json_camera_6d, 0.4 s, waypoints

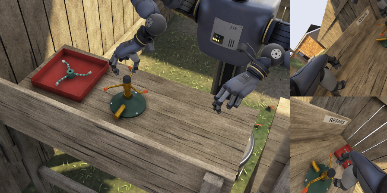R -74 -96 1222, -3 72 70, -100 -4 0, 46, tips 9 16 123, 25 77 125, 8 78 125, -10 42 57, -22 41 52. L 257 34 1066, -27 82 51, 78 -12 61, 44, tips 15 -18 124, 24 -76 125, 6 -76 126, -10 -40 66, -22 -39 60. Camera 980, 1 -70 -71
{"right": {"position": [-0.074, -0.096, 1.222], "rotation": [-0.024, 0.697, -0.716, -0.999, -0.035, -0.001], "gripper": 0.046, "thumb": [0.009, 0.016, 0.123], "index": [0.025, 0.077, 0.125], "middle": [0.008, 0.078, 0.125], "ring": [-0.010, 0.042, 0.057], "little": [-0.022, 0.041, 0.052]}, "left": {"position": [0.257, 0.034, 1.066], "rotation": [-0.561, -0.561, 0.609, 0.784, -0.124, 0.608], "gripper": 0.044, "thumb": [0.015, -0.018, 0.124], "index": [0.024, -0.076, 0.125], "middle": [0.006, -0.076, 0.126], "ring": [-0.010, -0.040, 0.066], "little": [-0.022, -0.039, 0.060]}}

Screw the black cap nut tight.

{"right": {"position": [-0.125, -0.175, 1.236], "rotation": [0.011, 0.616, -0.788, -0.988, -0.114, -0.103], "gripper": 0.052, "thumb": [0.014, 0.013, 0.124], "index": [0.024, 0.080, 0.125], "middle": [0.007, 0.081, 0.125], "ring": [-0.010, 0.039, 0.064], "little": [-0.021, 0.038, 0.057]}, "left": {"position": [0.256, 0.033, 1.066], "rotation": [-0.561, -0.561, 0.609, 0.784, -0.123, 0.608], "gripper": 0.044, "thumb": [0.015, -0.018, 0.124], "index": [0.024, -0.076, 0.125], "middle": [0.006, -0.077, 0.126], "ring": [-0.010, -0.041, 0.066], "little": [-0.022, -0.040, 0.059]}}
